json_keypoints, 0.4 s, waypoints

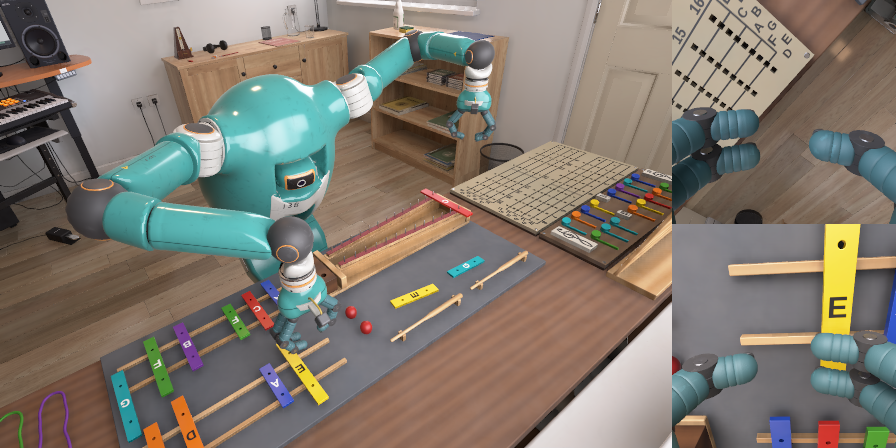R 520 -263 67, 0 4 -100, -9 -99 -4, 31, tips 0 -24 130, 12 23 131, -12 23 130. L 339 469 173, 0 0 -100, -84 -53 0, 28, tips 0 23 129, 12 -22 130, -12 -22 130. Base. Camera 956 -511 662, -66 49 -57, 64 77 -7
{"right": {"points": [520.3, -268.4, 187.3, 522.1, -238.3, 68.5, 517.4, -288.7, 66.4], "thumb": [0.0, -24.3, 129.8], "index": [11.5, 23.4, 130.7], "middle": [-11.5, 23.5, 130.5]}, "left": {"points": [338.9, 469.0, 293.5, 318.4, 456.2, 173.5, 359.2, 482.1, 173.5], "thumb": [0.0, 23.5, 128.9], "index": [11.5, -22.2, 130.0], "middle": [-11.5, -21.7, 130.4]}, "base": [0.0, 0.0, 0.000]}

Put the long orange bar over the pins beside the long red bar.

{"right": {"points": [516.4, -430.3, 174.4, 517.9, -403.0, 54.8, 513.2, -453.6, 54.0], "thumb": [0.0, -24.6, 129.8], "index": [11.5, 23.7, 131.0], "middle": [-11.5, 23.7, 130.9]}, "left": {"points": [338.9, 468.9, 293.4, 318.4, 456.2, 173.4, 359.3, 482.1, 173.4], "thumb": [0.0, 23.0, 129.0], "index": [11.5, -21.7, 130.0], "middle": [-11.5, -21.8, 130.4]}, "base": [0.0, -0.1, 0.000]}
